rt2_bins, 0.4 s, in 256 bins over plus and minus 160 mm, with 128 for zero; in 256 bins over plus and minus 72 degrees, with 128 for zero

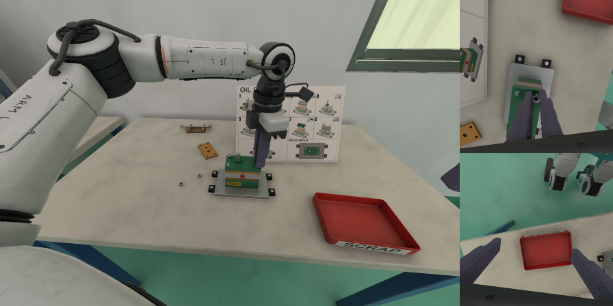R 401 -259 272, 0 1 -100, 0 100 1, 128. L 499 93 126, 1 0 -100, -80 -60 0, 12. Base. Head 24 38. Camera 150 34 429, 72 32 -62, 40 -92 0

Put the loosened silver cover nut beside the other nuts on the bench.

0 128 128 128 128 128 128 0 128 128 128 128 128 216 255 128 128 128 128 128
